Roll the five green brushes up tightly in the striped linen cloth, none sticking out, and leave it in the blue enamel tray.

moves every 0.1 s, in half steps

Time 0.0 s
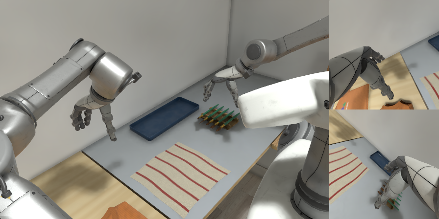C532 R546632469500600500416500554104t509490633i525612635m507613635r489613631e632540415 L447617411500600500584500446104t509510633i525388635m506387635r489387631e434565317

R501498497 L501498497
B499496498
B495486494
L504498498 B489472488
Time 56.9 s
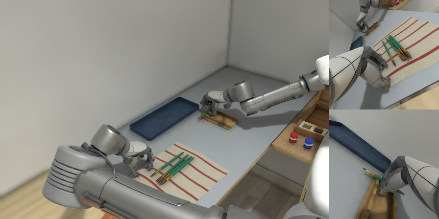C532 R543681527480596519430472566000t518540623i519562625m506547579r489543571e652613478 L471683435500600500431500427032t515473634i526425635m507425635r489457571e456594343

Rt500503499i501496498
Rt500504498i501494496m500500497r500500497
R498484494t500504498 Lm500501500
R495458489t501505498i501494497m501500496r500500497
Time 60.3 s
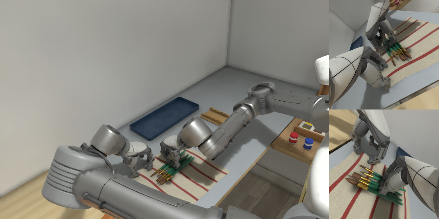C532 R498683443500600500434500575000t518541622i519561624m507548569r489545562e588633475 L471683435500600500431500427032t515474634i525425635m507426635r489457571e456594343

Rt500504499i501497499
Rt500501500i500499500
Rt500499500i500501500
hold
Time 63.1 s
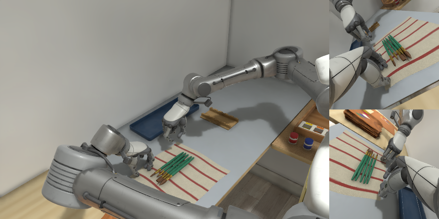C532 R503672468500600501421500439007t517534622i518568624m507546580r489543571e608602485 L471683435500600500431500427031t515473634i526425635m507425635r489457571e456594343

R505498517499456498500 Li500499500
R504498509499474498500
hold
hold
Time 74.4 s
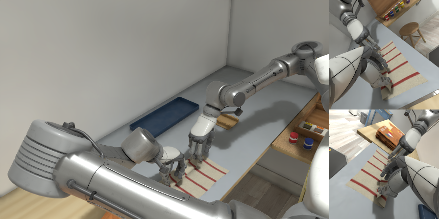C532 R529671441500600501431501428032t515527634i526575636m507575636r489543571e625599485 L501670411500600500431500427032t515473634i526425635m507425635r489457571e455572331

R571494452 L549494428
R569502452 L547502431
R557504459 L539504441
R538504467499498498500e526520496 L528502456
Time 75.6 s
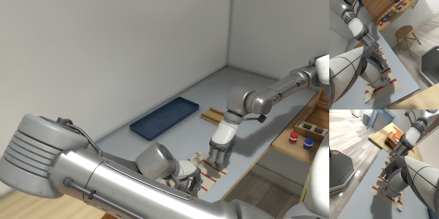C532 R544671432500600501431501428032t515527634i526575636m507575636r489543571e641610482 L511671397500600500431500427032t515473634i526425635m507425635r489457571e455566326

R490552502 L484552504
R489560500 L486560503
R493546499 L494548500
R498526494 L503526501501500502500
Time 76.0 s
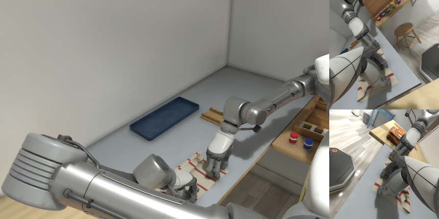C532 R542682432501600501431501428032t515527634i526575636m507575636r489543571e639618481 L509682398500600499431500427032t515473634i526425635m507425635r489457571e453576328

R499510492 L507508501
R500504494
Rm500501500 L500504500
Rm500502500 Li500498501
hold
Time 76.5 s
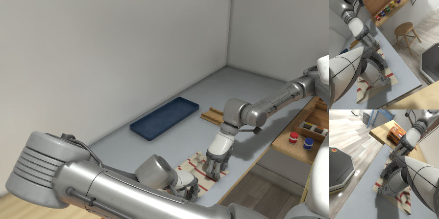C532 R542683431500600501431501428031t515527634i525573635m507574635r489543571e638620481 L509683398500600500431499427031t515473634i526427635m507426635r489457571e453576329

R499502498t500502500i500500501m500499500 Li500499501m500501501
R496502495t501505500i500497500m500496500 L503502501t501496500i500503500m500504500
R494502491i500496500 L506502504i500504500m500504500
R494502491t501505500i500496500m500496500 L507502506t501496500i500504500m500505500
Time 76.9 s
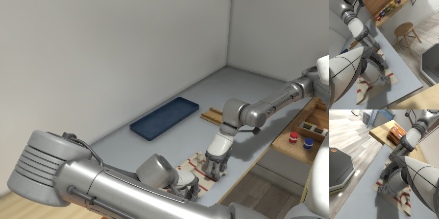C532 R541683431500600501431501428023t515530634i525568635m507571635r489543571e637620481 L510683399500600500431500428024t515471634i526431635m507429635r489457571e453576330

R495500493t501504500m500496500 L504502505t501496500i500503500m500504500
R495500493t501504500i500497501m500496501 L504500505i500503500m500504500
R495500493t501504500i500497500m500496500 L505502502t501496500i500503500m500504500
R495500493t501504500i500497500m500495500 L505502502t501496500m500504500
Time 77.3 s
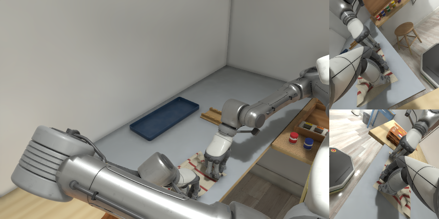C532 R540683430501600501431501428014t516535634i525563635m507565635r489543571e636621481 L511683400499600499431499428017t515468634i526435635m507435635r489457571e454575332

R497502493t501504500i500496500m500495500 L505502502i500503501m500504500
R497502493t501504500m500495500 L506502504t501495500m500504500
R497502493t501505500i500497501m500495500 L505500502i500503500m500504500
Rt501505500i500497500m500495500 L503502501t501496500i500504500m500504500
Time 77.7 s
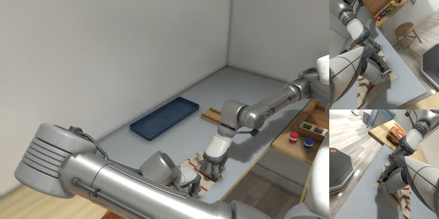C532 R539683429501600501431501428004t517539634i525558635m507559635r489543571e635622481 L512683401499600499431499428007t516463634i525440635m507440635r489457571e455575333

Rt501505500i501496500m500495500 Lt501496500m500504500
Rt501505500i501496500m500495500 Lt501496500i500503500m500505500
Rt501505500m500495500 Lt501496500i500504500m500505500
R501502497t501506500i500496500m500495500 Lt501495500m500505500
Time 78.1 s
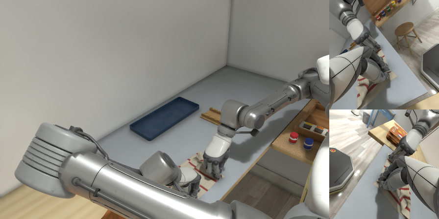C532 R539683429500600501431501428000t517541635i526555635m507555636r489543571e635622481 L512683401499600499431499428000t517460634i525444635m507445635r489457571e455575334

R501502497t501505499i499498500m500498499 Lt501495500i500504500m500505500
Rt502513496i498494498m499494497r500500498 Lt501494500i500504500
Rt502520493i497490497m499490495r500500497 Lt501496499i500501500m500502499
Rt503523492i497490496m499489495r500500497 Lt501489496i499504498m499506497r500500499
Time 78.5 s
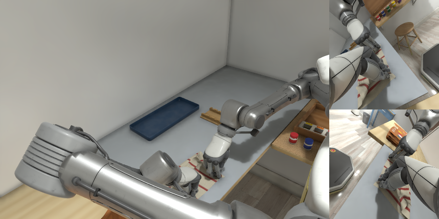C532 R539683429500600501431501428000t517542636i526554636m508554636r489543569e634622481 L512683401499600500431499428000t517460636i526447635m507446636r489457571e455575334

Rt503523491r500500497 Lt502481493i498507497m499509495r500500497
Rt503522491r500500497 Lt503477492i497509497m498511495
Rt503522492r500500497 Lt503477492r500500497
Rt503522492r500500497 Lt503477492r500500497
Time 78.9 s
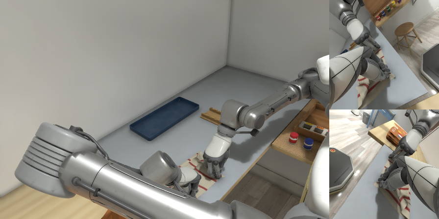C532 R539683429500600501431501428000t517542635i526554636m509554636r489543565e635622481 L512683401499600500431499428000t517459635i525446636m505448636r489456568e455575334

Rt503522492r500501497 Lt503478492r500500497
R500494500t503522492r500501497 L499494498t502478492r500499497
R499480503t503522492r500501497 L494478500t502478492r500499497
R496466506t503522492r500501498 L491464504t502479492r500499497
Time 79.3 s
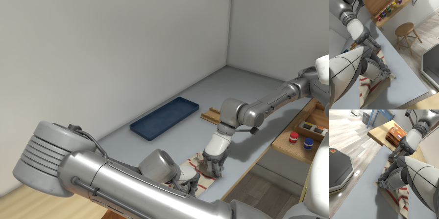C532 R539681429501600501431501428000t517542635i526554636m509554636r489545562e634621482 L512681402499600499431499428000t517459635i525446636m504449636r489456564e455574333

R496458506t503522492 L490458502t502479492r500499497
R498464505t503522492r499502499 L494466500t502479492
R499480503t503522492 L497480499t502479492r500499498
R498492501t503522492 L499492498t502479492r500499499
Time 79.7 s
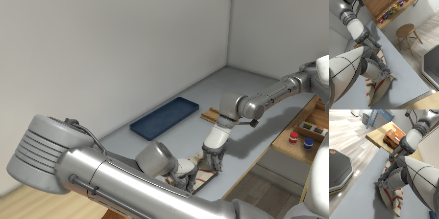C532 R538675431500600501431501428000t517542635i526554636m509554636r489547560e634616482 L510674402499600500431499428000t517459635i525446636m504448636r489454561e455569330

Rt503522492 L499496498t502479492r500499499
Rt503522492 L499498498t502479492
Rt503522492 Lt502479492
Rt503522492 Lt502479492
Rt503522492 Lt502479492
Rt503522492 Lt502479492
Rt503522492 Lt502479492
Rt503522492 Lt502479492
Rt503522492 Lt502479492
Rt503522492 Lt502479492
Rt503522492 Lt502479492
Rt503522492 Lt502479492
Rt503522492 Lt502479492
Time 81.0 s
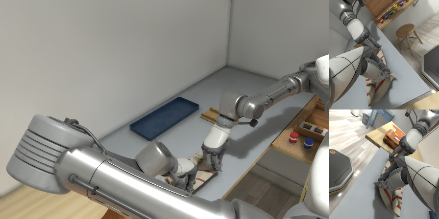C532 R538675431501600501431501428000t517542635i526554636m509554636r488547560e634616482 L510674402500600500431499428000t517459635i525446636m504448636r489454560e455569330

Rt503522492 Lt502479492
Rt503522492 Lt502479492
Rt503522492 Lt502479492
Rt503522492 Lt502479492
Rt503522492 Lt502479492
Rt503522492 Lt502479492
Rt503522492 Lt502479492
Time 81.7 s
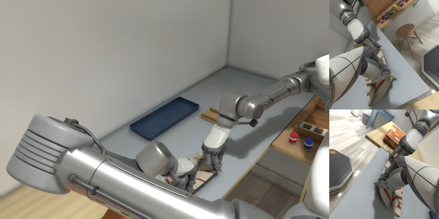C532 R538675431501600501431501428000t517542635i526554636m509554636r488547560e634616482 L510674402500600500431499428000t517459635i525446636m504448636r489454560e455569330

Rt503522492 Lt502479492
Rt503522492 Lt502479492
Rt503522492 Lt502479492
Rt503522492 Lt502479492
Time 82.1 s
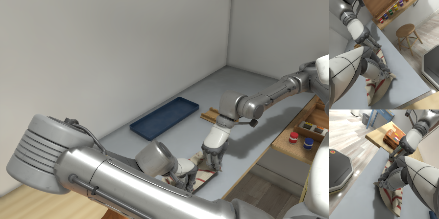C532 R538675431501600501431501428000t517542635i526554636m509554636r488547560e634616482 L510674402500600500431499428000t517459635i525446636m504448636r489454560e455569330

Rt503522492 Lt502479492
Rt503522492 Lt502479492
Rt503522492 Lt502479492
Rt503522492 Lt502479492
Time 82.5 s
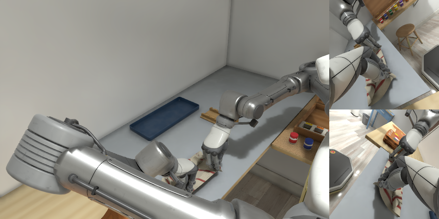C532 R538675431501600501431501428000t517542635i526554636m509554636r488547560e634616482 L510674402500600500431499428000t517459635i525446636m504448636r489454560e455569330

Rt503522492 Lt502479492
Rt503522492 Lt502479492
Rt503522492 Lt502479492
Rt503522492 Lt502479492
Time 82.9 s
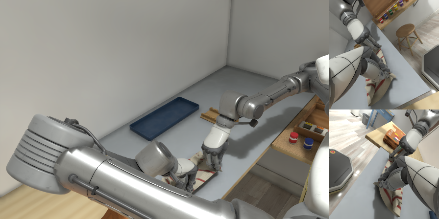C532 R538675431501600501431501428000t517542635i526554636m509554636r488547560e634616482 L510674402500600500431499428000t517459635i525446636m504448636r489454560e455569330

Rt503522492 Lt502479492
Rt503522492 Lt502479492
Rt503522492 Lt502479492
Rt503522492 Lt502479492
